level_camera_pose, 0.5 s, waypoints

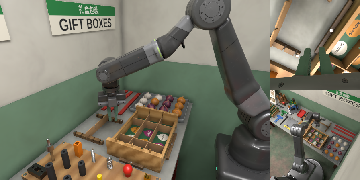R -98 399 611, 0 100 0, 98 0 19, 14. Base. Camera 499, 0 40 92, 100 0 0
R476600403500600500598500519014 B500500500

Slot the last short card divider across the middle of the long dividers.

R456605416500600500591500458014
